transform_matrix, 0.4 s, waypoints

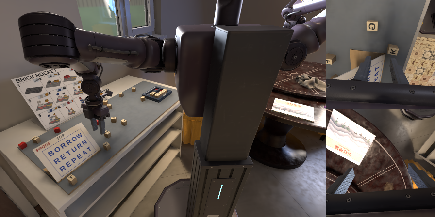R 397 -467 279, 0 0 -100, 0 100 0, 110. L 84 476 106, -9 6 -99, -54 -84 0, 38. Base. Camera -506 201 582, 84 -2 -53, -3 -100 -1
right matrix: -1.000 0.000 -0.001 0.397 0.000 1.000 0.002 -0.467 0.001 0.002 -1.000 0.279; gripper: 0.110
left matrix: 0.839 -0.538 -0.088 0.084 -0.535 -0.843 0.058 0.476 -0.105 -0.001 -0.994 0.106; gripper: 0.038
base: 0.000 0.000 0.000

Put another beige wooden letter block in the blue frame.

right matrix: -1.000 0.000 -0.001 0.398 0.000 1.000 0.001 -0.466 0.001 0.001 -1.000 0.279
left matrix: 0.838 -0.532 -0.120 -0.064 -0.528 -0.847 0.071 0.524 -0.139 0.004 -0.990 0.076
base: 0.000 0.000 -0.001
